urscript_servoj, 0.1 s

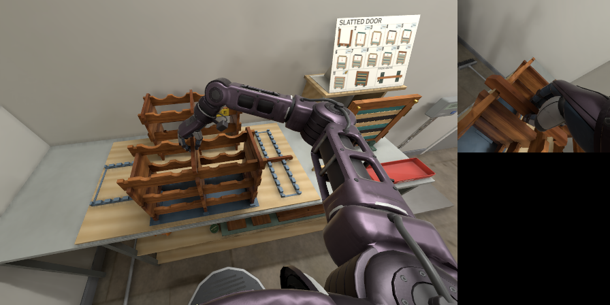R joints 83 33 -80 91 102 -63 -31, 503 -5 1131, 1 0 -100, 8 100 1, 7, tips 13 29 104, 20 49 105, 7 49 105, -9 36 47, -17 32 47. Torso joints 805. Base. Head -15 49. Camera 126 -22 1523, 63 -17 -76, -26 -96 0
servoj([1.4429, 0.5749, -1.4024, 1.5954, 1.7828, -1.0988, -0.5493])
rq_move(234)
set_thumb([0.013, 0.029, 0.104])
set_index([0.020, 0.049, 0.105])
set_middle([0.007, 0.049, 0.105])
set_ring([-0.009, 0.036, 0.047])
set_little([-0.017, 0.032, 0.047])
set_torso([0.805])
set_base([0.000, 0.000, 0.0000])
set_head([-0.2672, 0.8590])

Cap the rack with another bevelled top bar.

servoj([1.4136, 0.5858, -1.4024, 1.6020, 1.7701, -1.0719, -0.5626])
rq_move(255)
set_thumb([0.016, 0.052, 0.094])
set_index([0.018, 0.038, 0.101])
set_middle([0.005, 0.038, 0.100])
set_head([-0.2685, 0.8589])
